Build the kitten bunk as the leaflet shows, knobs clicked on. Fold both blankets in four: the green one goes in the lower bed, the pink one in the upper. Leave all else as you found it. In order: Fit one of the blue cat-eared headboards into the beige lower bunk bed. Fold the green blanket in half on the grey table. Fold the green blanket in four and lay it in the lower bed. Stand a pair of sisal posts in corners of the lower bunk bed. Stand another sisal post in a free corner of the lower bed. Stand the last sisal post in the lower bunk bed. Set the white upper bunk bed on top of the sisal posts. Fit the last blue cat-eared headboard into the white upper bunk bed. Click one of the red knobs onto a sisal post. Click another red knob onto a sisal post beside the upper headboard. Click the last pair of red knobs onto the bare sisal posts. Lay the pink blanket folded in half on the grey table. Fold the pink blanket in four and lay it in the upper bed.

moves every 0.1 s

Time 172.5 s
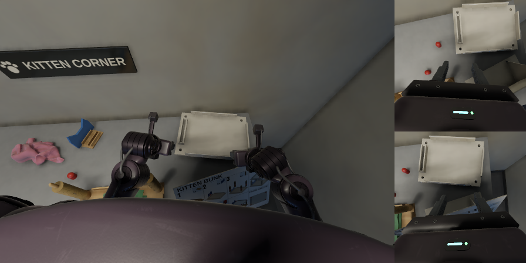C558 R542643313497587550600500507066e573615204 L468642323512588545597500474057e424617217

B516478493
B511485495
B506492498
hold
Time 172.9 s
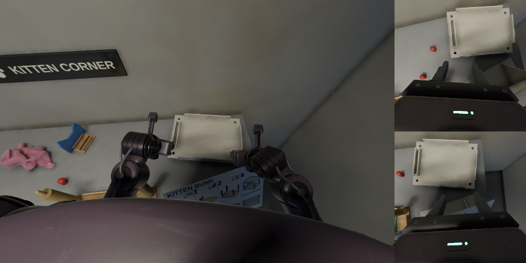C558 R542642313497587550600500507066e575615204 L468642323512588545597500474057e426617218

hold
hold
hold
hold
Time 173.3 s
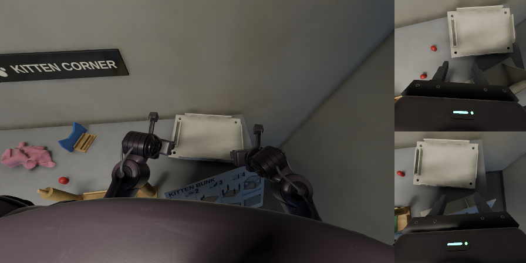C558 R542642314497587550600500507066e576615205 L468642324512588545597500474057e428617220

hold
hold
hold
hold
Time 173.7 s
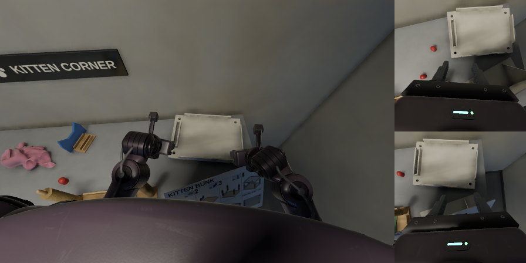C558 R542642314497587550600500506066e576615205 L468642324512588545597500474057e427617219

hold
R501500502 L500500502
R503501506499501500497 L500501505499499500500
R505501511 L499502509499498500500
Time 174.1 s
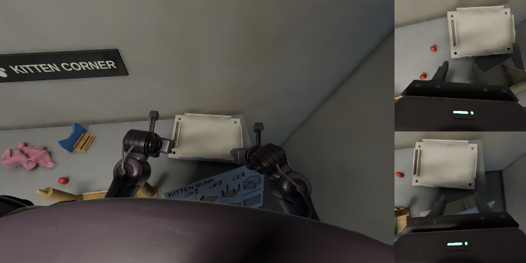C558 R543643316497587549600500506066e573616206 L468642326512589545597500475057e428618221

R506501515498502500500 L498504514499498500503
R508502519497503500500 L498505518498497501500
R511502523497503500500 L498505521497497501504
R512502527497503500496 L498506524497496500500
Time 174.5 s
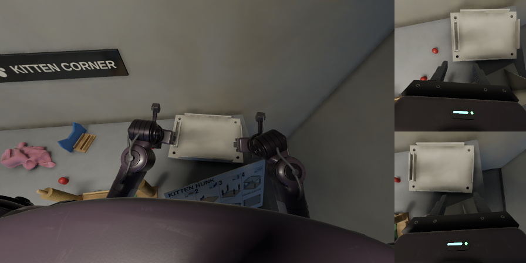C558 R548644326499589545600501502059e561621214 L468645335509590542598500479061e432621229

R513502528497503500493 L499507525497496500500
R514503528497503500500 L499507525497496501500
R513503528497503500497 L499506524497496501504
R513502528497503499500 L498506524497496500500
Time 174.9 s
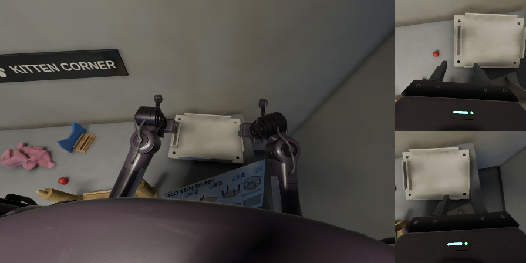C558 R553646338501591541600501497053e555623229 L467648346506592538599500486065e437623242

R513502528497503499500 L498508523497497500500
R513504527497504500500 L499511521498497501500
R511506526497503500496 L500514519498497501500
R509510522497502500500 L500517516498498500500
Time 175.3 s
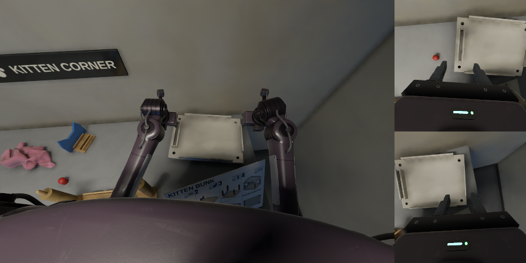C558 R559648351503593535600500493049e556622243 L467654356503594534600500490065e440623251

R508514517497502500500 L501519513498499500503
R507520512498501500500 L501521511
R505525509499501500500 L501523509499500500500
R504529506498501500500 L501525509498500500500
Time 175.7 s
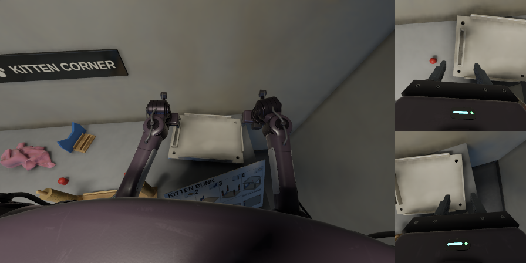C558 R562659356503595532600500491049e559621249 L467665361503595531600500491068e445622256

R503531505498500500497 L501525509
R503532505499500500497 L501525509499500500500
R503531505499500500500 L501525509499500500500
R502530504499500501500 L501525508499500500500
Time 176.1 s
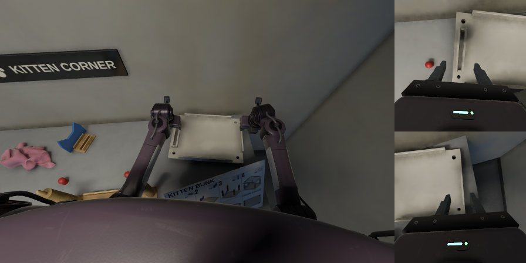C558 R563673359503596529600500491046e562620252 L468677365503596529600500491068e448621260

R502529503498500501500 L501523508499500500500
R502527503 L501521508499500500500
R502524504499500500500 L501519507499500500500
R502520502 L500516505499500500500
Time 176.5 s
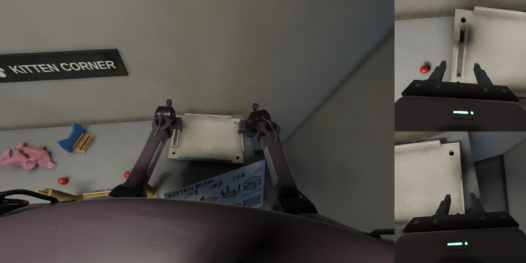C558 R564685361502596527600500490046e563619256 L469686369503596527600500491068e450620265

R501515502499500500500 L500512503499500500500
R500511500 L501508502
R500505500 L500505501
R500502499
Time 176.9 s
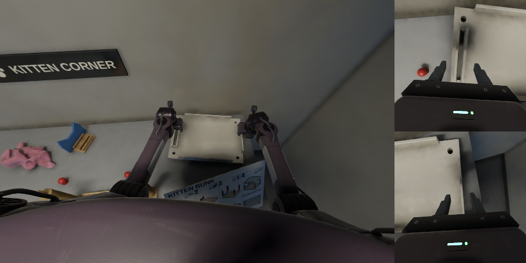C558 R565690362502597526600500491046e563618258 L469690370503597526600500491068e451619268

hold
hold
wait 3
R501499499 L499499499
hold
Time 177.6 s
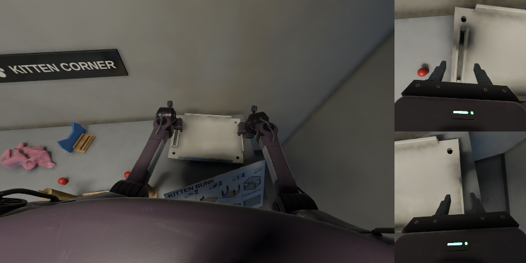C558 R565690362502597526600500490046e563618259 L469690370503597526600500491068e451619268

hold
hold
R499502499500499500497 L500503500
R500507500500499500495 L500507501500500500497
R500511502 L500511502
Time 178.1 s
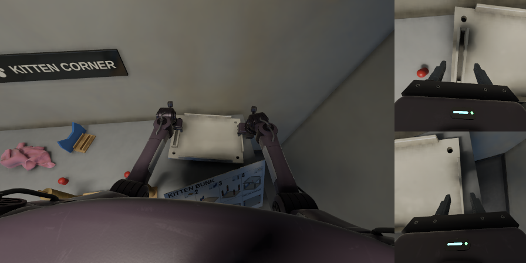C558 R565692362502597526600500491046e564617260 L469692371503597526600500491068e452618269

R500514504 L500514502
R500515504 L501516503
R500516503500500500493 L501516503
R500516502 L500515503500500500494
